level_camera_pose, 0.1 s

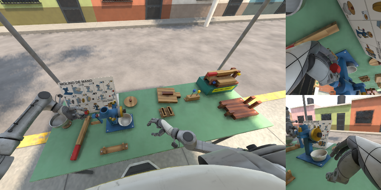R 57 638 249, -69 72 3, -32 -34 88, 46, tips 13 19 134, 26 82 135, 7 82 136, -11 43 71. L -411 600 358, 99 9 14, 5 -96 29, 23, tips 16 -32 134, 26 -71 135, 6 -70 135, -11 -47 60. Base. Head -12 49. Camera 760, 0 75 66, 100 0 0
R514660312431572503468466588046t500500500i500500500m500500500r500500500 L397650340599509514505404529023t500500500i500500500m500500500r500500500 B500500500 E500500

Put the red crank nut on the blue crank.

Rr500501500 L399648329598501519495406533007t498481494i498511497m500508497
